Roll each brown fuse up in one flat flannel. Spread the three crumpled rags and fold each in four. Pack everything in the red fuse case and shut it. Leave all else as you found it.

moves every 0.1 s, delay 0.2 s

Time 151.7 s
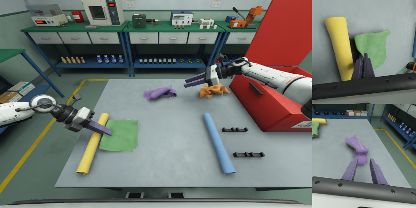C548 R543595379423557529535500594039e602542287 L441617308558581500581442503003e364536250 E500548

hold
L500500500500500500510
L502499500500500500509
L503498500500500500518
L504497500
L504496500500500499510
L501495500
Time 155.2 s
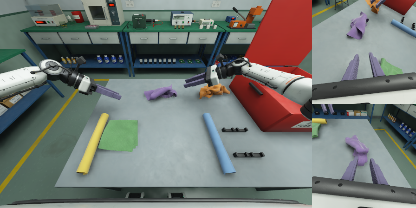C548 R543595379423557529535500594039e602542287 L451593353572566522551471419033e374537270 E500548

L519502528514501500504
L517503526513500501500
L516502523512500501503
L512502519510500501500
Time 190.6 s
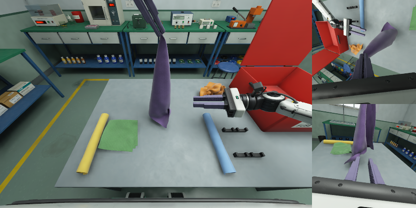C548 R541585332407526526526500596028e630542249 L501517336554582520418557489002e408497287 E500548

hold
hold
hold
hold
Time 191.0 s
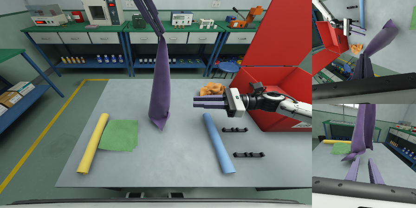C548 R541585332407526526526500596028e630542249 L501517336554582520418557489002e408497287 E500548

hold
hold
hold
hold
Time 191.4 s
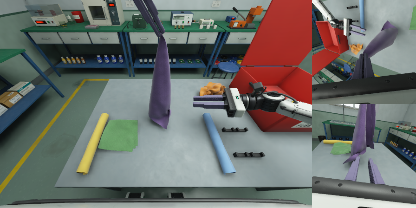C548 R541585332407526526526500596028e630542249 L501517336554582520418557489002e408497287 E500548

hold
hold
hold
hold
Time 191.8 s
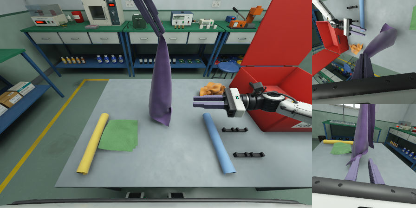C548 R541585332407526526526500596028e630542249 L501517336554582520418557489002e408497287 E500548

hold
hold
hold
hold
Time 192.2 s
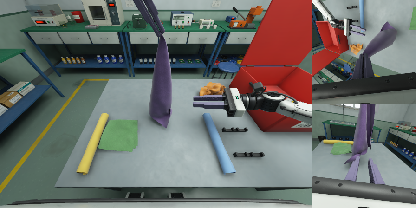C548 R541585332407526526526500596028e630542249 L501517336554582520418557489002e408497287 E500548

hold
hold
hold
hold
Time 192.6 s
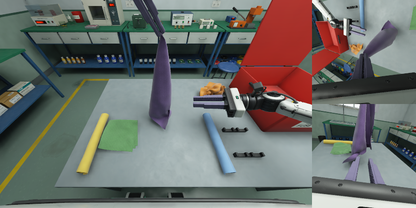C548 R541585332407526526526500596028e630542249 L501517336554582520418557489002e408497287 E500548

hold
hold
hold
hold
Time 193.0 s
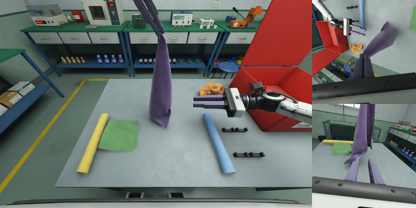C548 R541585332407526526526500596028e630542249 L501517336554582520418557489002e408497287 E500548

hold
hold
hold
R495500505500499501500
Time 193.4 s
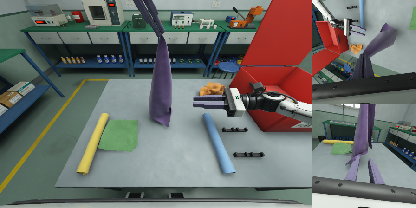C548 R541585332407526526526500596028e630542249 L501517336554582520418557489002e408497287 E500548

R491501510500497501500
R488502513500497500500
R486502515500497500500
R484502516500496500500e487503525
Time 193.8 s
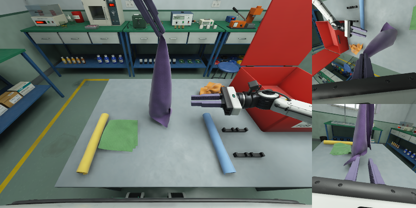C548 R538585335406525522523500597028e628544254 L501517336554582520418557489002e408497287 E500548

R484503518501496500500
R484502518501496500500
R484503516500496501500
R485502516500497501500
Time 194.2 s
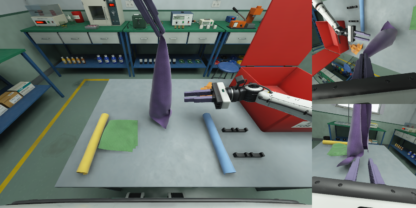C548 R531587343405525516517500599028e622547265 L501518336554582520418557489002e408497287 E500548

R487502514500497500500
R489501512500498500500
R491501509500498500500
R495501505
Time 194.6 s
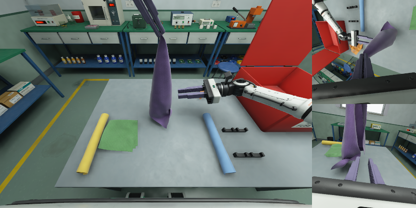C548 R525587349404524511512500599028e615549274 L501518336554582520418557489002e408497287 E500548

R499500502
hold
hold
hold
R497499500500500502500
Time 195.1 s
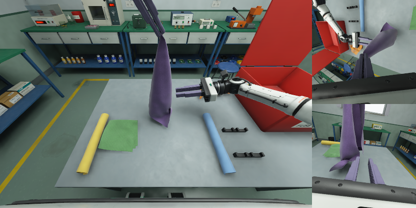C548 R524588351404524510511500599028e613549276 L501518336554582520418557489002e408497287 E500548

R493498500501500504500
R490498500501500504500
R489498500500500505500
R489497500500500506500
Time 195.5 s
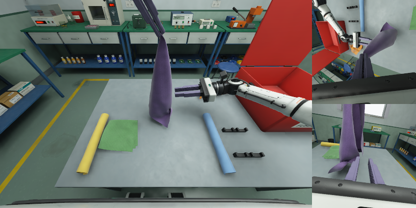C548 R521587351403520510511500599028e612551276 L501518336554582520418557489002e408497287 E500548

R490498500501501505500
R490498500501501504500
R492498500500500504500
hold
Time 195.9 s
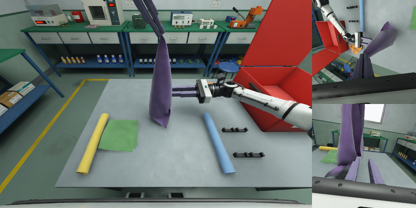C548 R517586351401512511511500599028e610555277 L501518336554582520418557489002e408497287 E500548

hold
hold
R495501499
R489501499
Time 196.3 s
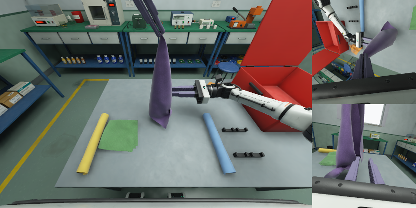C548 R516586351401510511511500599028e609556277 L501518336554582520418557489002e408497287 E500548

R486501499
R487501500e496499505
R490501500 Le500497498
R492501500
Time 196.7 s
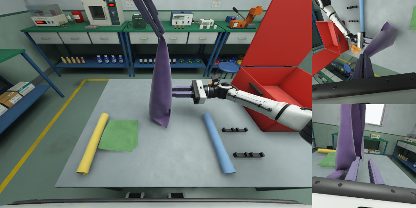C548 R510586350401510511511500599028e608556278 L501517336554582520418557489002e408497287 E500548

hold
hold
hold
R500500500500500500472
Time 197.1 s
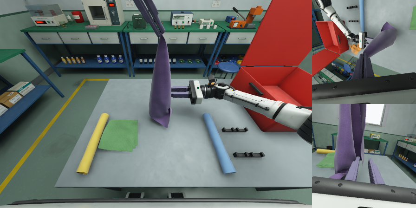C548 R508586350401510511511500599028e607556279 L501517336554582520418557489002e408496287 E500548

hold
hold
hold
hold
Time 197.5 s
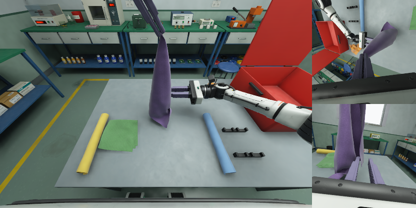C548 R508586350401510511511500599012e607556279 L501517336554582520418557489002e408496287 E500548

hold
hold
hold
hold
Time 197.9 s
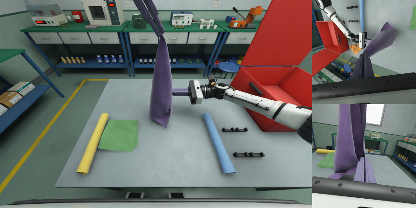C548 R508586350401510511511500599002e607556279 L501517336554582520418557489002e408496287 E500548

hold
hold
hold
hold
hold
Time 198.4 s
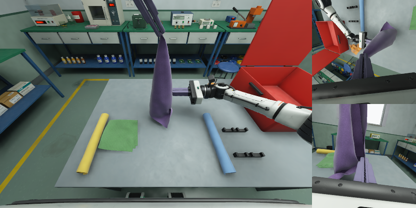C548 R508586350401510511511500599002e607556279 L501517336554582520418557489002e408496287 E500548

hold
hold
hold
R506496498500500498500 L496501499500502501500
R512491495500500495500 L493503498501504501500
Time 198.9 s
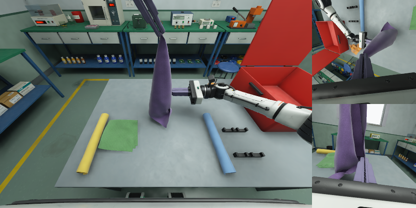C548 R508586350401510511511500599002e607556279 L501517336554582520418557489002e408496287 E500548

R516489494500499494500 L490504497501504501500
R517487493500499494500 L489504497501505501500
R519486493500499493500 L489504497502505501500
R520486492500499492500 L488504497502505501500
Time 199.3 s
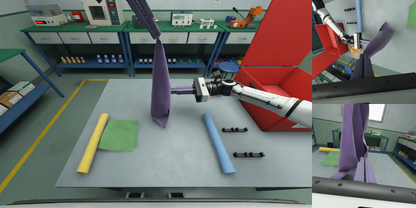C548 R515582348402518511511499599002e613549276 L497519335554582517417556495002e405498286 E500548

R519485491500499492500 L488505496501506501500
R519485491500499492500 L489505496501506501500
R518485492500499492500 L490505496502506501500
R517485491499499492500 L491505495502506501500
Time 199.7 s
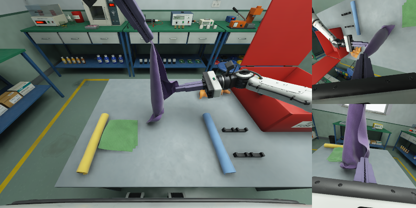C548 R523575344405530510510498599002e619540271 L492521333554583515416555503002e401501286 E500548

R515484489499499491500 L493505495502506501500
R514484489500499490500 L494506494501506501500
R514484487500499490500e506478490 L495506492501506501500
R514483486500499490500e506478489 L495506491502507501500
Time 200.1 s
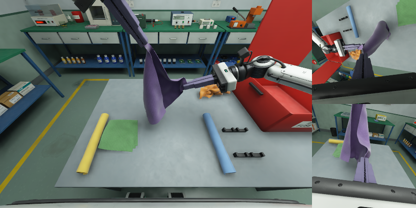C548 R530568340410543509509497600002e623533266 L489523331555583512416553513002e398503285 E500548

R513482485499498489500e505481489 L495507490502507501500
R513482484499498488500e503484492 L495507489502507501500
R513481483499498487500e503484491 L495507489502508501500
R513481483499499487500e502486493 L495507488502508501500
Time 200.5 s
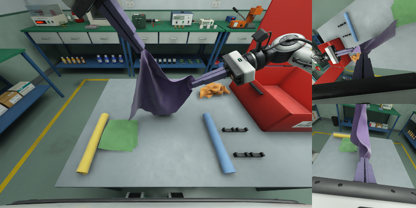C548 R536560333418557507506497600002e625524261 L487526327555583509417551523002e395505284 E500548

R512481482499499487500e501487494 L496507487502507501500
R512481482499498488500e499485496 L496508487502507500500
R512482482499498488500 L496508487502507500500
R511482482499498488500 L497507487502507501500
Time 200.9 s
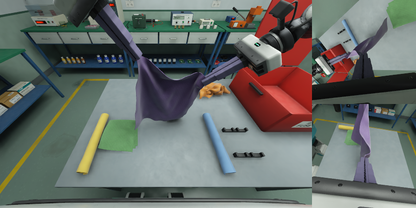C548 R542552325431572505505497600002e626518258 L485530321555584506420550534002e391508282 E500548

R510483483499499488500 L497506488502507501500
R510484484498499488500 L497506488501507500500
R509485484498498489500 L497507489501506500500
R508485485499499490500 L497506489502506500500
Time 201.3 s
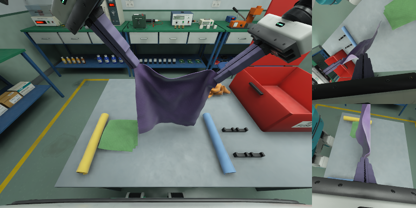C548 R547544318445584503503498600002e625512257 L483533316555584503424548544002e388511281 E500548

R508486486499499491500 L497505490502505500500
R507488488499499492500 L497505491501505501500
R506490491499499493500 L498504493500504501500e497499497
R505492492499499494500 L499503495501503500500
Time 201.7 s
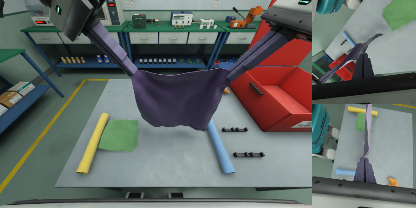C548 R550538311457590501501499600002e623507257 L482535311554584501427547551002e386513280 E500548

R503495495 L499502497501502500500
R501499498500500499500
L500500500
hold
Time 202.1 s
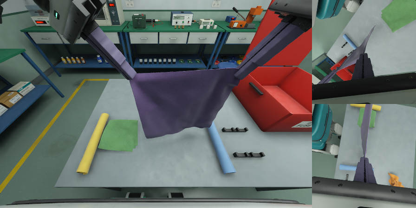C548 R552536309463593500501500600002e622504257 L482536310554584500429546553002e385513279 E500548

hold
hold
hold
hold
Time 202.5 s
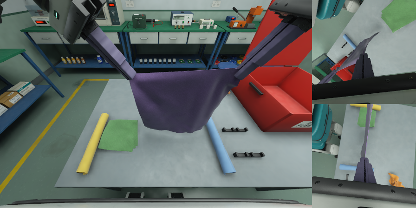C548 R552536309463593500501500600002e622504257 L482536310554584500429546553002e385512279 E500548

hold
hold
hold
hold
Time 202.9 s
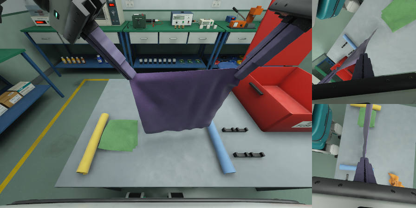C548 R552536309463593500501500600002e622505257 L482536310554584500429546553002e385512279 E500548

hold
hold
hold
hold
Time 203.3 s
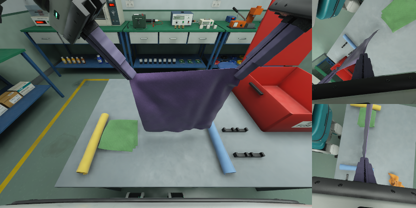C548 R552536309463593500501500600002e622505257 L482536310554584500429546553002e385512279 E500548

hold
hold
hold
hold
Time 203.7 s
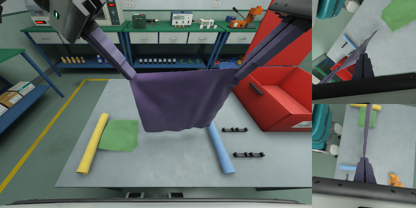C548 R552536309463593500501500600002e622505257 L482536310554584500429546553002e385512279 E500548

hold
hold
hold
hold
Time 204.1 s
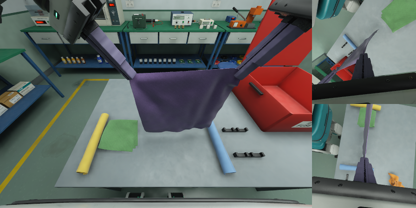C548 R552536309463593500501500600002e622505257 L482536310554584500429546553002e385512279 E500548

R500502491499499500500 L500502491499501500500
R500504481497499499500 L500505481497501501500
R500506475496499499500 L500506474496501502500
R500507472496498499500e506502489 L500506472496501503500
R500507471496498499500 L500507472495502503500
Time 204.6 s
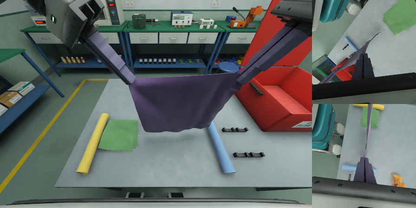C548 R552538302464593497500503600002e624506255 L482538303553585496429547552002e384513278 E500548

R500508472496498498500 L500508472495502502500
R500509477496499499500 L500509477496501501500
R500509483497499500500 L499510483498500501500
R500511488 L500512488e495501495
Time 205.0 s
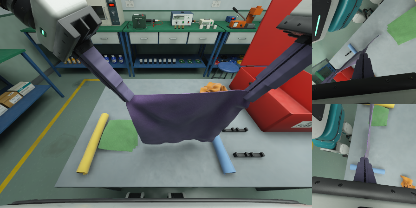C548 R552542291466593491498508600002e626508251 L482542291550586490428548551002e383514277 E500548

R500514492 L500513492499499500500
R500515496 L500515495
R500515499 L500515498499499500500
R500514504 L500514504
